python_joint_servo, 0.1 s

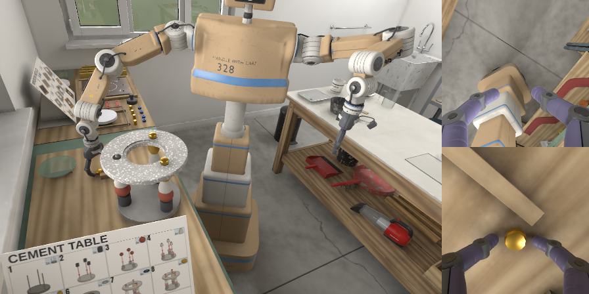R joints 60 59 -113 54 -40 13 117, 302 -581 807, 0 0 -100, 92 -38 0, 43, tips 0 -30 146, 0 29 146. L joints 128 56 -128 118 -75 15 -58, 332 378 1103, 0 0 -100, 90 -43 1, 42, tips 0 29 146, 0 -29 146. Torso joints 638. Base. Camera 1157 -24 1634, -81 -2 -59, -9 99 8
right.servo_j([1.047, 1.023, -1.972, 0.943, -0.695, 0.221, 2.049])
right.gripper.move(0.043)
right.move_thumb(0.000, -0.030, 0.146)
right.move_index(0.000, 0.029, 0.146)
left.servo_j([2.231, 0.983, -2.238, 2.066, -1.311, 0.255, -1.020])
left.gripper.move(0.042)
left.move_thumb(0.000, 0.029, 0.146)
left.move_index(0.000, -0.029, 0.146)
torso.move(0.638)
base.move(0.000, 0.000, 0.000)

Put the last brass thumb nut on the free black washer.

right.gripper.move(0.034)
right.move_thumb(0.000, -0.025, 0.146)
right.move_index(0.000, 0.025, 0.146)
left.move_thumb(0.000, 0.030, 0.146)
